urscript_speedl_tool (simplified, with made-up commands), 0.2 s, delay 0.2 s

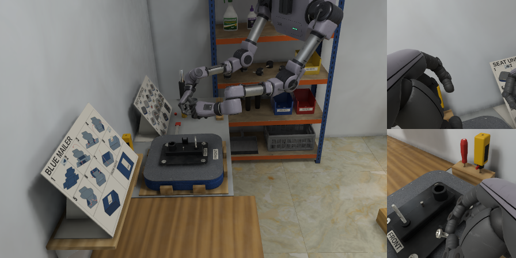R -79 911 1624, 37 77 -52, -89 13 -44, 0, tips 15 38 108, 21 50 110, 5 45 63, -12 43 56, -28 40 51. L -45 830 1486, -44 75 50, 86 50 0, 20, tips 16 -22 108, 23 -71 109, 5 -44 74, -11 -40 66, -27 -38 59. Base. Camera 1143, -4 52 85, 100 7 0

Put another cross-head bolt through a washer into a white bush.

right: speedl(in_tool([0.125, 0.088, 0.040, 0.06, 0.14, -0.13]), a=5)
right: rq_move(255)
right: set_thumb([0.000, 0.000, 0.000])
right: set_index([0.000, 0.000, 0.000])
right: set_middle([0.000, 0.000, 0.000])
right: set_ring([0.000, 0.000, 0.000])
right: set_little([0.000, 0.000, 0.000])
left: speedl(in_tool([0.012, -0.018, 0.087, 0.02, 0.00, 0.03]), a=5)
left: rq_move(202)
left: set_thumb([0.000, 0.000, 0.000])
left: set_index([0.000, 0.000, 0.000])
left: set_middle([0.000, 0.000, 0.000])
left: set_ring([0.000, 0.000, 0.000])
left: set_little([0.000, 0.000, 0.000])
set_base([0.000, 0.000, 0.00])
